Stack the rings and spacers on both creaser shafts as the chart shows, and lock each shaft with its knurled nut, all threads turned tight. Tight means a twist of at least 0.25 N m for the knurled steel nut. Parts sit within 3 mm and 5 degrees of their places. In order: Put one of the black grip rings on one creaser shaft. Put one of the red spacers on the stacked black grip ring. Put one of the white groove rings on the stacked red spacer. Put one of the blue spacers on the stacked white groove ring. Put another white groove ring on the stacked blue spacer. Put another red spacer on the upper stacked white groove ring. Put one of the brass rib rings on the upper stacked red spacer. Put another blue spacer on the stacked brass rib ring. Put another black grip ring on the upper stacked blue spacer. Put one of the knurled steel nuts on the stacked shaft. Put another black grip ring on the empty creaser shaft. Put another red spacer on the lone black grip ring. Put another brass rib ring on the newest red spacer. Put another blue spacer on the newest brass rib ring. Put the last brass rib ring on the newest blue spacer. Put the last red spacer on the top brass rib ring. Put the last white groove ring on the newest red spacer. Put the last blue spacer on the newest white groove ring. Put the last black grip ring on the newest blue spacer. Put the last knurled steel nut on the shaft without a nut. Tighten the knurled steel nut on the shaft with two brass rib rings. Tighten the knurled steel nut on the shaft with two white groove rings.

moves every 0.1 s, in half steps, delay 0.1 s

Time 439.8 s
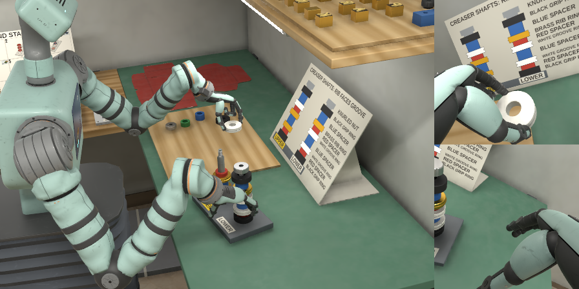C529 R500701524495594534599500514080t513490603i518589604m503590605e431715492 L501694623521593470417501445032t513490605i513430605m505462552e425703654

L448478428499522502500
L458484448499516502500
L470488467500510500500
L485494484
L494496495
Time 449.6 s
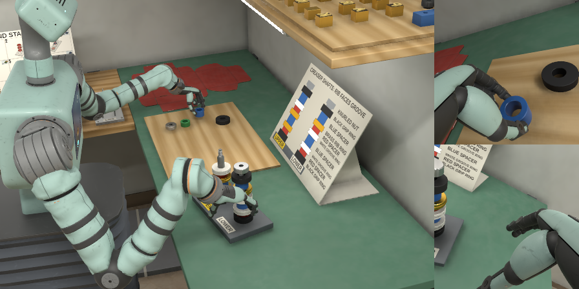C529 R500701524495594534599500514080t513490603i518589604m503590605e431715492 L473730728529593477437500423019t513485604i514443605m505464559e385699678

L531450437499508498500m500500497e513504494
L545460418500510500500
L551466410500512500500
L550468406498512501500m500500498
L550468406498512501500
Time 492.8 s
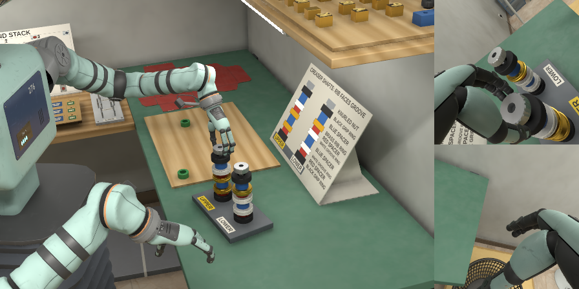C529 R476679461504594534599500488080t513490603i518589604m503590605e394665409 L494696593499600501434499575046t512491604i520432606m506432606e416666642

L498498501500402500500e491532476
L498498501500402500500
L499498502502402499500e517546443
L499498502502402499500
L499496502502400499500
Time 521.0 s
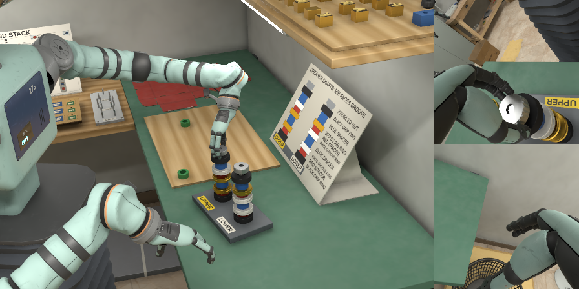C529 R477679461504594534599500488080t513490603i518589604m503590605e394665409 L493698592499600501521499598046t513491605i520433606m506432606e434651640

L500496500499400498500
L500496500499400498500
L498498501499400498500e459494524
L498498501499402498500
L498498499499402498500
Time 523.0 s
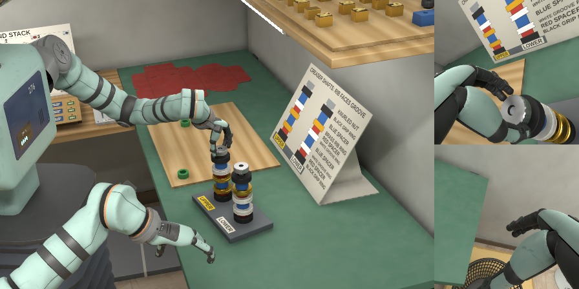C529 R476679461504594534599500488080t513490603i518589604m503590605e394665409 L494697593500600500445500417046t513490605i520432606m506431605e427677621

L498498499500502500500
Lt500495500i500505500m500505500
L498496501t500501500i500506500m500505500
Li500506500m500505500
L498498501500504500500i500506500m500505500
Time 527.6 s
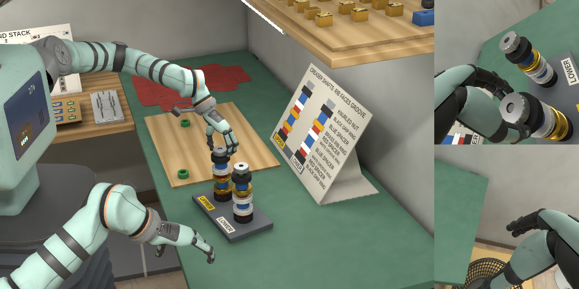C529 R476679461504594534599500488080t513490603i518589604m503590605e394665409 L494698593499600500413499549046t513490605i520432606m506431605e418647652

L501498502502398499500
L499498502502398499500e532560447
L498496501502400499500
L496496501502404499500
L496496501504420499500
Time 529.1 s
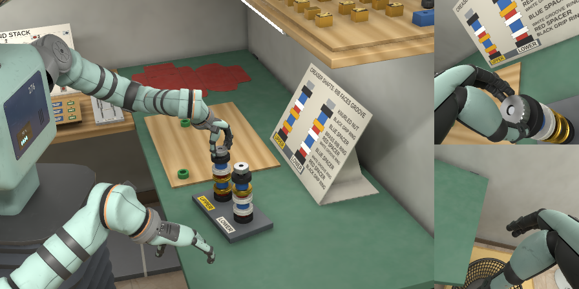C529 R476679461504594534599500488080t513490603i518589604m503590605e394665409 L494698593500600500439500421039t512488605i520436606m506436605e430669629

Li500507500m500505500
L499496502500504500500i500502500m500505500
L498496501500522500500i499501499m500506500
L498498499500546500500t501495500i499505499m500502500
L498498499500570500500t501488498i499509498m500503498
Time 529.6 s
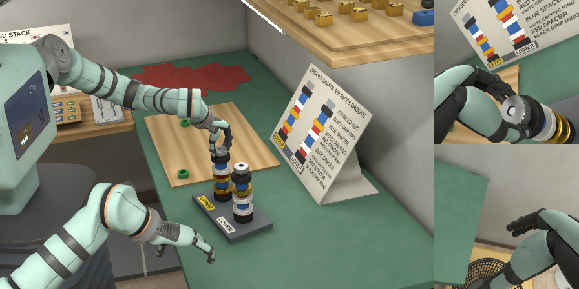C529 R477679461504594534599500488080t513490603i518589604m503590605e394665409 L494698593500600500433500426036t512490605i520441606m505442606e429668631

L498498499498590501500t501485498i499510498m500505497
L497498497498600501500t500485497i499511497m500506497
L497496497498602501500t500484497i498512497
L495496497498600501500t500482497i498513497m499508498
L496498499498600501500t501483497
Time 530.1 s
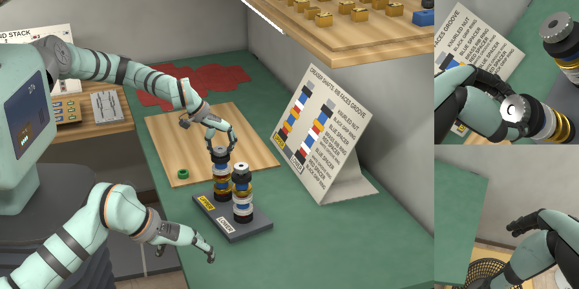C529 R477679461504594534599500488080t513490603i518589604m503590605e394665409 L494698593499600501400499500033t512487604i521442606m506442605e420654648

L496498499498600501500m500508497
L496496499498596501500e513478502
L496496501498578501500
L496496501498558501500
L496496501500532500500
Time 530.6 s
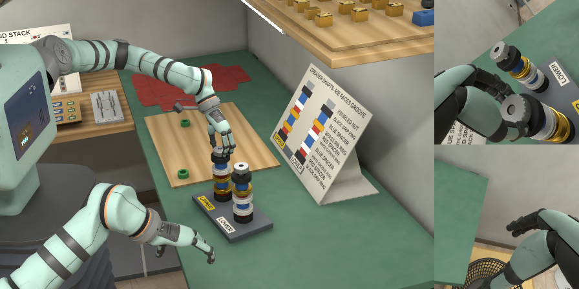C529 R477679461504594534599500488080t513490603i518589604m503590605e394665409 L494698592500600500437500578033t513487604i520441606m505442605e420645651

L496496501500510500500
hold
hold
Lt499487498i499510497m500506498
L497496503501494502500t499496499i500504499m500502499
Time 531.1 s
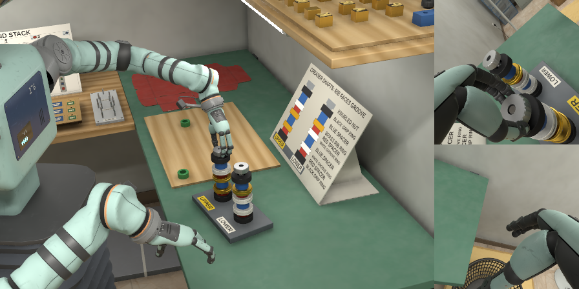C529 R477679461504594534599500488080t513490603i518589604m503590605e394665409 L494698592501600500449500586033t514487604i520441606m505442605e422645650

L497496503501478502500t500501500i500499500m500499500
L497496503501456502500i500499500m500499500
L497498503501432502500t501502500i499498500m500499500
L496498501500416500500t501503500i499498500m500498500
L498498501500424500500t500505500i499494500m500494500
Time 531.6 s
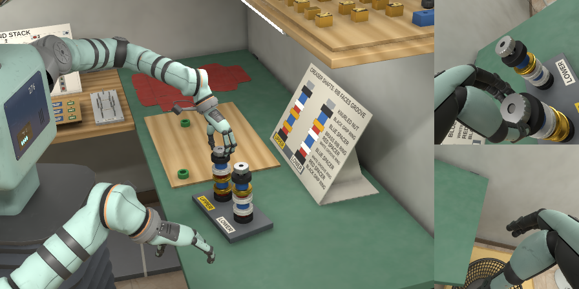C529 R476679461504594534599500488080t513490603i518589604m503590605e394665409 L494698593499600501419499558038t514489604i521438606m506438605e420643652

L498496501500442500500t499503500i499491499m500492499
L498496501499468498500t499500500i500494499m500494500
L500498500499490498500t499498500i500498499
hold
hold
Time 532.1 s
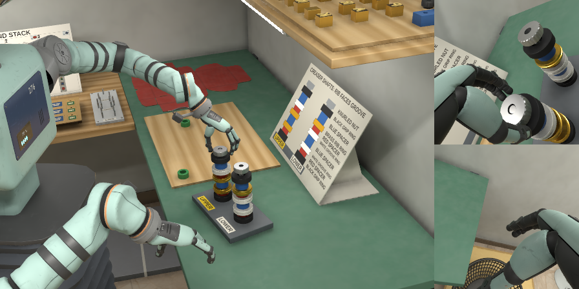C529 R477679461504594534599500488080t513490603i518589604m503590605e394665409 L494698593500600500403500526047t513491604i520431605m506431605e419647651

L496496499t500496500i500503500m500503500
L495496497500502500500t500494500i500505500m500505500
Li500505500m500505500
Lt500501500i500505500m500505500
Lt500501500i500504500m500505500
Li500504500m500505500
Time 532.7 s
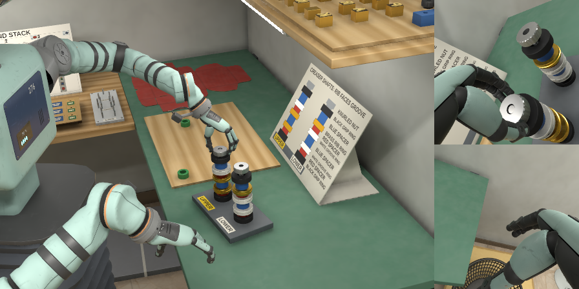C529 R476679461504594534599500488080t513490603i518589604m503590605e394665409 L494698593500600500404500527038t512487604i520436605m506437605e419647651

Li500504500m500505500
Li500504500m499500500
Lt501493500i500501500m500503499
L496496499502504499500t501483497i499505498m500507497
L498496499500522500500t502474494i499510497m500512495e498500501
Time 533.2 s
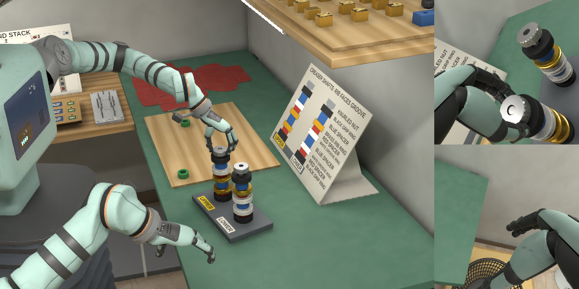C529 R477679461504594534599500488080t513490603i518589604m503590605e394665409 L494698592500600500404500527035t512487605i520440605m505440605e419647651

L498498499500542500500t502474493i499512497m499513495
L498496499500560500500t502474493i499513497m499514495
L497496497500572500500t501478494i499512497m500512496
L497496497500570500500t500483496i499510498m500510497
L495496497500566500500t499482496
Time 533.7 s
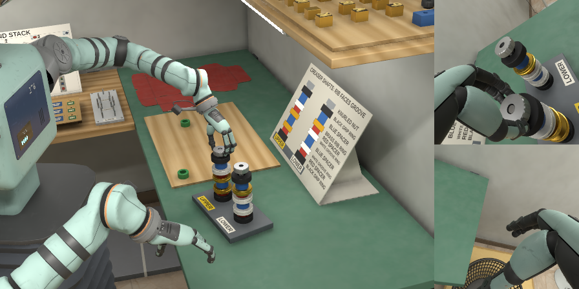C529 R477679461504594534599500488080t513490603i518589604m503590605e394665409 L494698592500600500429500570032t514485604i520440605m505441605e420642652

L495496497500558500500t499481496
L495496497500552500500t498478495i499512498m500511497
L496496499500546500500t498475494i499513497m500512496
L496496499500542500500t498474493
L494496500500538500500t497474493i499514496
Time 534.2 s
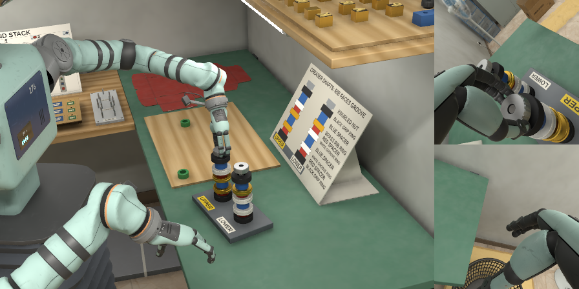C529 R477679461504594534599500488080t513490603i518589604m503590605e394665409 L494698592500600500471500596032t515485604i519440605m504442605e425644649

L494496500500536500500
L494496500502536499500
L494496500502534499500
L494496500500534500500t495475493
L492496500500536500500
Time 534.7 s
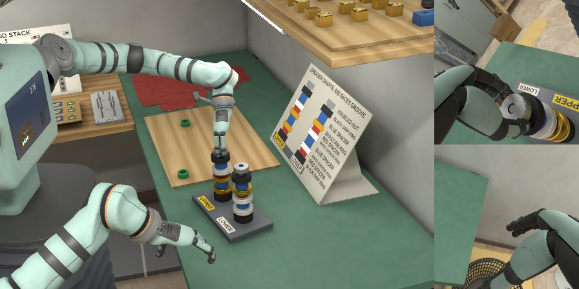C529 R477679461504594534599500488080t513490603i518589604m503590605e394665409 L494698592500600500504500600031t516485605i519440605m504442605e430646645

L492496500502536499500
L494496500502536499500t493475493m502511496
L494496502501536502500
L494498502501536502500
L492498502502536499500t491475492
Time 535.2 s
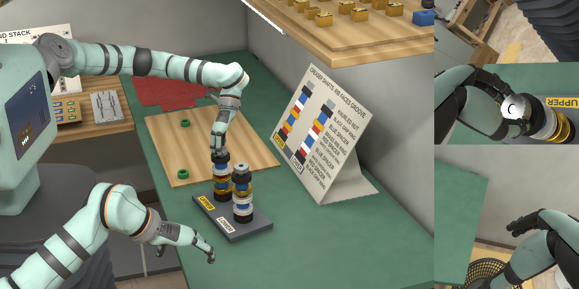C529 R477679461504594534599500488080t513490603i518589604m503590605e394665409 L494698592499600499536501593031t516485605i520440605m504442605e437646639

L492496502502536499500
L496498501502530499500
L498498501502522499500t490474492i499512497
L498496501500514500500
L500496500500506500500
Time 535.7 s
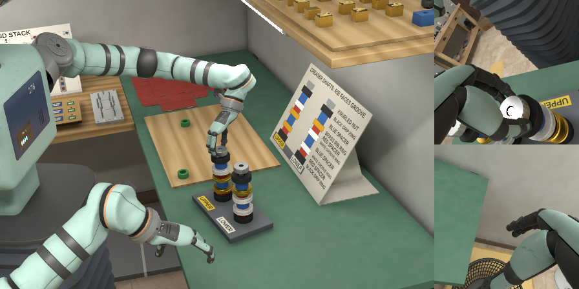C529 R476679461504594534599500488080t513490603i518589604m503590605e394665409 L493698592500600500558500582031t517485604i520442605m505441605e441646635

Lt487474492i499511497
L500496500
Lt494481495i499508498m500510496
Lt496494499i499503499m500504499
L502498499500496500500t500501500i500499500m501500500
L502498499500480500500t499502500i500499500m501499500
L500496500502460499500t498502500i500499500m500498500
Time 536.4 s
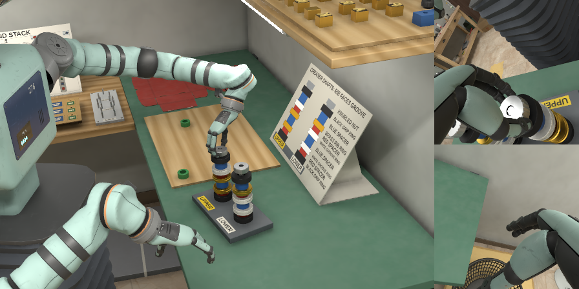C529 R476679461504594534599500488080t513490603i518589604m503590605e394665409 L493698592500600500557501582033t519486604i521440605m505440606e442646635

L500498500502436499500t499502500i499499500m500498500
L500498500500422500500t499505500i499494500m500493500
L498496501499430498500t497504500i499492500
L498496501499446498500t497502500
L498496501498470499500t497500500i500497500
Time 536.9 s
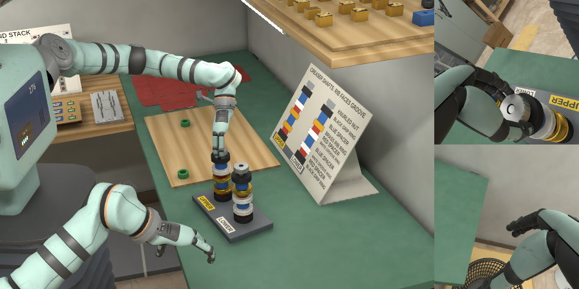C529 R477679461504594534599500488080t513490603i518589604m503590605e394665409 L493698592500600501504499600044t517491605i520434605m505433606e431646644

Lt498499500
L499498498500500500500
Lt499499500
Lt499497500i500503500m500504499
Lt499495500i500505500m500506499
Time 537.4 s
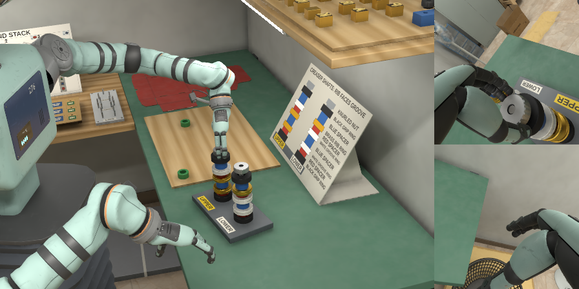C529 R477679461504594534599500488080t513490603i518589604m503590605e394665409 L494698592500600500491500600046t513490604i520431605m505432606e429646646

L496498501500502500500t500495500i500505500
Lt500499500i500505500m500505500
L498496499t500501500i500505500m500504500
Li500505500m500504500
Li500505500m500499500
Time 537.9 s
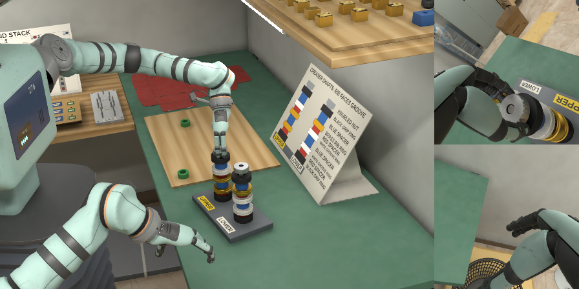C529 R476679461504594534599500488080t513490603i518589604m503590605e394665409 L493698592500600500492500600037t512488605i520438605m505438605e429646646

Lt501494499i500502499m500502499
Lt501483498i499506499m500506498
Lt502475494i499510497m500511496
Lt502474493i499512497m500512496
Lt502477495i499513497
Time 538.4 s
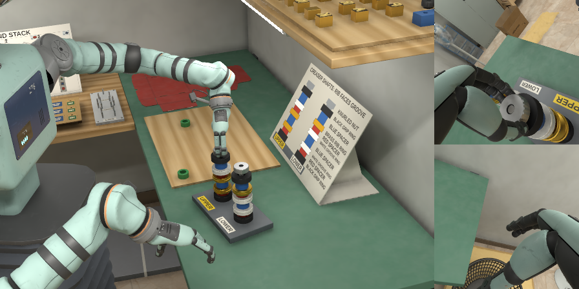C529 R477679461504594534599500488080t513490603i518589604m503590605e394665409 L493698592500600500492500600032t512485604i520440605m505440605e429646646

L498496499500502500500t502482497i499510498m500510498
L498496499500510500500i498510498
L498498499500518500500t502482496
L496498499500528500500
L496498499500534500500t500478495i499511498m499510497
L496498501500536500500t499476494i499513497m500510496
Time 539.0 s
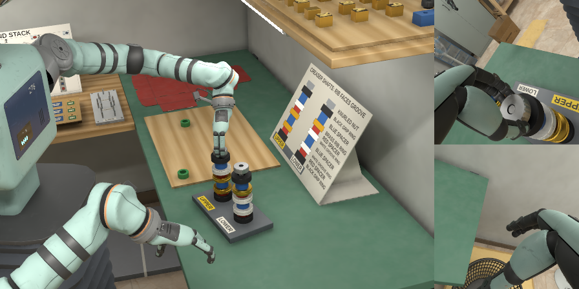C529 R477679461504594534599500488080t513490603i518589604m503590605e394665409 L493698592500600500505500600033t515486605i519440605m505441605e431646644

L494498502500536500500t497473492i499514496m500511496
L492498502500534500500i499515496
L492498502500534500500t494474492
L494498502502536499500t492475493
L494498502502536499500
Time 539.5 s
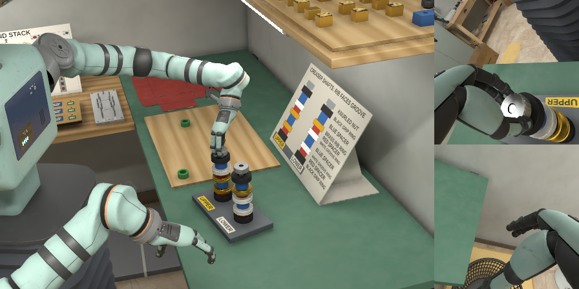C529 R477679461504594534599500488080t513490603i518589604m503590605e394665409 L494698592500600500536501593031t520484604i520440606m503442605e437647639

L492496502500536500500t490476493
L494496502500536500500t489475493
L498498501500536500500
L498498501500536500500t487475492i499513496
L500498500502536499500m502513495
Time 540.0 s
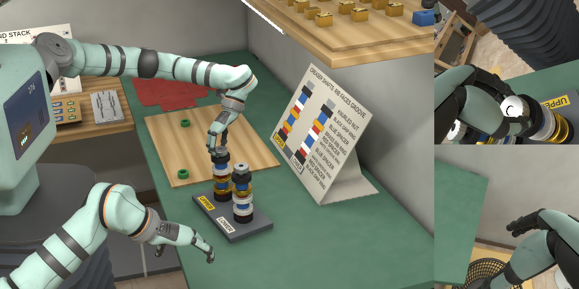C529 R476679461504594534599500488080t513490603i518589604m503590605e394665409 L493698592500600500564500577030t520483604i520441605m504441605e443646633

L501496498502534499500t485477492i499511497
L503496497500528500500
L503496495500522500500
L503496495500514500500
L504496493
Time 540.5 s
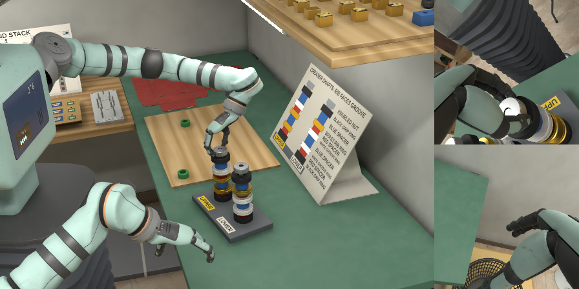C529 R476679461504594534599500488080t513490603i518589604m503590605e394665409 L492698593500600500582500558027t520481604i520443605m505440605e447645629

hold
Li499509498m500516494
Lt490484496i500506498m500512496
Lt496495499i500501500m499504499
Lt501501500i500499500m499500500
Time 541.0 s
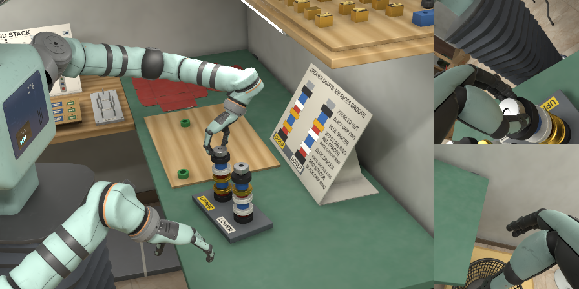C529 R476679461504594534599500488080t513490603i518589604m503590605e394665409 L492698594499600500583500556026t520480604i520445605m507439605e447645629

Lt500502500i499498500m499499500
Lt498503500i499498500m499499500
Lt497503500i499498500m500498500
Lt496505500i499495500m500495500
Lt493507501i499492500m500494500
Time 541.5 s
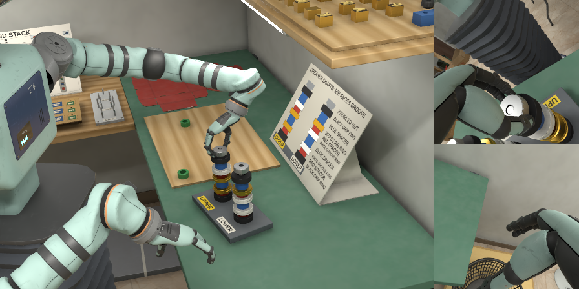C529 R477679461504594534599500488080t513490603i518589604m503590605e394665409 L493698592499600500584500555034t522484604i521439605m506437606e448645628

Lt490507501i499492500
Lt493503500i500496500m500499499
Lt497500500
hold
Lt500499500i500501500
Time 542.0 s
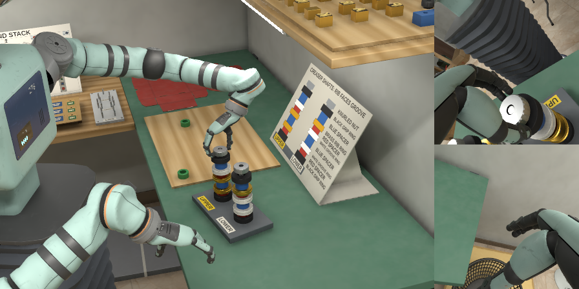C529 R477679461504594534599500488080t513490603i518589604m503590605e394665409 L493698592500600500583500555046t513490605i520431605m506432605e448645628

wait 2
Lt500503500i500497500m500496500
L498496501500496500500
L500496500500478500500
L500498500500460500500
L498498501499438498500
L498498501499420498500
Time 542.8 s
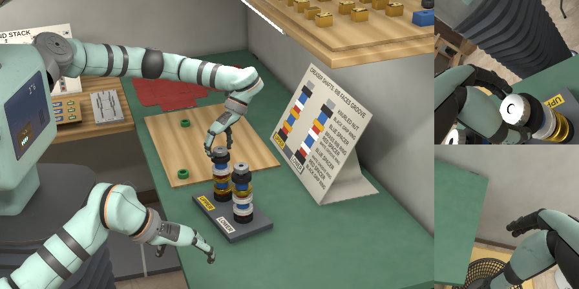C529 R477679461504594534599500488080t513490603i518589604m503590605e394665409 L493698592499600500573500568052t513493604i520429605m506428605e446645631

L498496501500414500500
L498496501500416500500
L500496500499430498500
L499496498498448499500
L499486498498470501500
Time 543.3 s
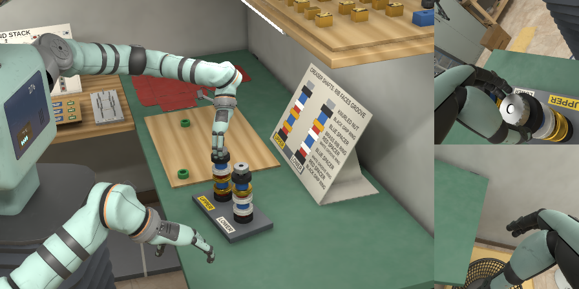C529 R476679461504594534599500488080t513490603i518589604m503590605e394665409 L493698592500600501507499600052t513493604i520429605m506428605e432646643

L499470498
L500458494
L504454486
L513468467
L524484445
